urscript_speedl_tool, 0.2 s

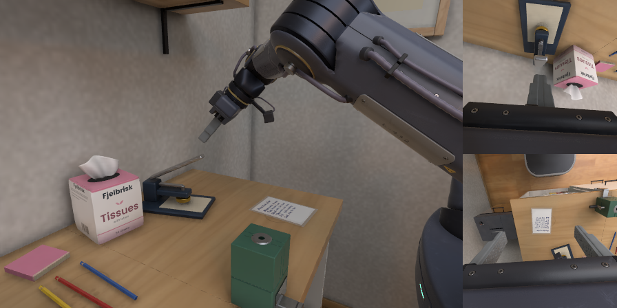R 248 -31 625, 0 100 0, -49 0 -87, 110. L -66 153 687, -62 77 14, -22 0 -98, 0. Camera 354, 0 28 96, 100 -1 0

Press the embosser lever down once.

speedl(in_tool([-0.002, 0.001, 0.000, 0.00, 0.00, 0.00]), a=5) # right
rq_move(0) # right
speedl(in_tool([0.061, 0.004, -0.076, 0.00, 0.00, 0.00]), a=5) # left
rq_move(162) # left
